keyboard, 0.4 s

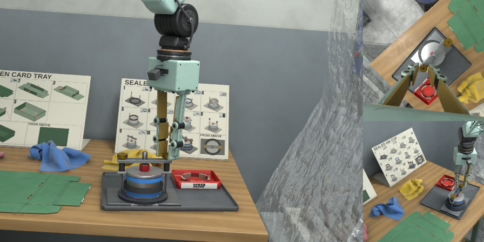R -16 305 1214, 0 100 0, -69 0 73, 35. Camera 451, 1 18 98, 100 -7 0

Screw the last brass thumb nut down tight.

> q35
